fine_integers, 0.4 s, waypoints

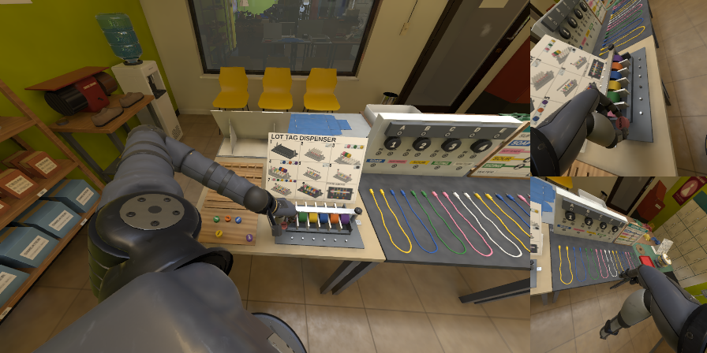R 532 -255 505, 0 0 -100, 100 0 0, 96, tips 15 -12 123, 21 106 124, 4 106 125, -13 107 122, -28 104 102. L 391 248 88, 0 1 -100, -94 34 0, 12, tips 15 -28 124, 15 -63 125, 7 -45 63, -10 -43 56, -22 -41 51. Base. Head 46 45. Camera 106 58 681, 49 50 -71, 72 -70 0
53218,-25514,50514,-22221,-22203,2,9600,1495,-1204,12306,2111,10565,12424,395,10633,12532,-1254,10669,12163,-2815,10436,10223,39064,24850,8779,-18097,25644,114,1158,1525,-2759,12391,1540,-6338,12537,655,-4496,6298,-997,-4314,5597,-2165,-4120,5120,0,0,0,8017,7937

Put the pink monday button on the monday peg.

53242,-25542,50497,-22215,-22197,3,9600,1492,-1200,12307,2112,10562,12425,393,10631,12533,-1256,10666,12164,-2816,10434,10224,40330,21084,4820,-16364,26779,64,0,1603,-3718,12149,1682,-5329,12240,652,-4498,6291,-1009,-4342,5570,-2105,-4050,5128,2,0,0,7994,7936
